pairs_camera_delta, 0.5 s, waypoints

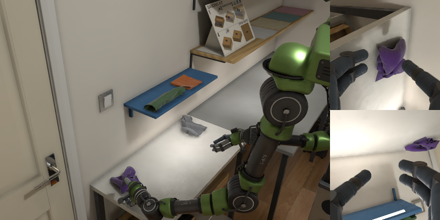R 245 168 1586, -83 34 44, -31 37 -87, 40, tips 0 -29 146, 12 28 146, -12 28 146. L -169 358 1434, -44 21 87, -35 -94 5, 49, tips 0 34 146, 12 -32 147, -12 -33 147. Camera 1093, 1 -87 -50

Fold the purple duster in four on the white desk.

R: position x=+0 y=+0 z=+0 grip=+1 thumb thumb_x=+0 thumb_y=+0 thumb_z=+0 index index_x=+0 index_y=-1 index_z=+0 middle middle_x=+0 middle_y=+0 middle_z=+0 | L: position x=-7 y=-21 z=+4 rotation rx=+3.8 ry=-19.8 rz=-29.7 thumb thumb_x=+0 thumb_y=+0 thumb_z=+0 middle middle_x=+0 middle_y=+0 middle_z=+0
